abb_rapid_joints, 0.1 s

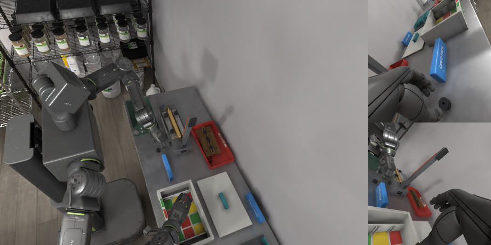R joints 119 119 -121 125 124 -47 -56, 365 -340 1042, 31 33 -89, 61 65 45, 81, tips 13 -11 103, 18 89 104, 3 89 105, -11 90 102, -24 88 86. L joints 80 44 -108 127 42 -46 47, 390 38 906, -1 0 -100, -58 82 1, 32, tips 13 -17 104, 19 -62 105, 5 -61 106, -8 -34 55, -18 -33 50. Torso joints 759. Base. Camera 232 -575 1978, 26 54 -80, 93 -35 7
T_ROB_R: MoveAbsJ [119.0,118.5,-121.1,125.3,124.2,-46.6,-56.0], vmax, fine, tool0;
T_ROB_R: g_MoveTo 80.6;
T_ROB_R: Set_thumb [13.0,-10.7,103.2];
T_ROB_R: Set_index [18.2,89.4,104.1];
T_ROB_R: Set_middle [3.1,89.2,105.4];
T_ROB_R: Set_ring [-10.8,90.3,102.1];
T_ROB_R: Set_little [-23.6,87.6,85.9];
T_ROB_L: MoveAbsJ [80.2,43.5,-108.2,127.4,41.8,-46.3,46.9], vmax, fine, tool0;
T_ROB_L: g_MoveTo 31.5;
T_ROB_L: Set_thumb [13.0,-17.1,104.3];
T_ROB_L: Set_index [19.4,-61.7,105.4];
T_ROB_L: Set_middle [5.3,-60.7,105.5];
T_ROB_L: Set_ring [-8.0,-33.9,55.0];
T_ROB_L: Set_little [-17.9,-33.0,50.1];
Set_torso [759.3];
Set_base [0.0,0.0,0.0];

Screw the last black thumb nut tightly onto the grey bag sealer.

T_ROB_R: Set_thumb [13.1,-10.3,103.6];
T_ROB_R: Set_index [18.1,89.4,104.1];
T_ROB_R: Set_middle [3.2,89.4,105.4];
T_ROB_R: Set_ring [-10.8,90.4,102.1];
T_ROB_R: Set_little [-23.5,87.8,86.0];
T_ROB_L: MoveAbsJ [76.7,42.9,-107.1,127.4,36.3,-49.1,52.3], vmax, fine, tool0;
T_ROB_L: g_MoveTo 31.7;
T_ROB_L: Set_thumb [13.2,-16.8,103.9];
T_ROB_L: Set_middle [5.3,-60.6,105.6];
T_ROB_L: Set_little [-17.4,-33.0,49.4];
